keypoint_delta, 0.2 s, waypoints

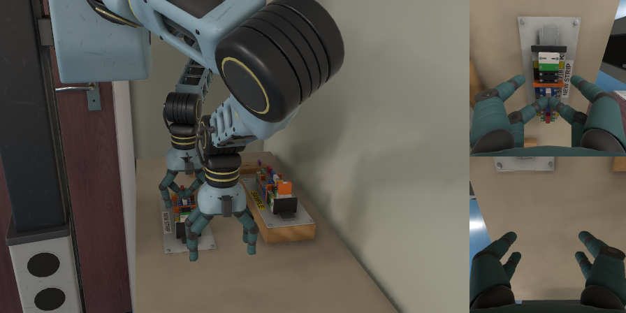R -13 446 636, 0 100 0, 98 0 21, 92, tips 19 -54 131, 19 54 131, -19 54 131, -19 -53 131. L -103 465 854, 0 100 1, -98 0 -22, 67, tips 18 41 131, 19 -41 131, -19 -5 127, -19 6 128. Base. Camera 542, 1 39 92, 100 -3 0

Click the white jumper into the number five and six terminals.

R499500499506500503497498501t500500500i500500500r500500500 L499490501497500497506500499t500500500i500500500m500506498r500492497 B500500500
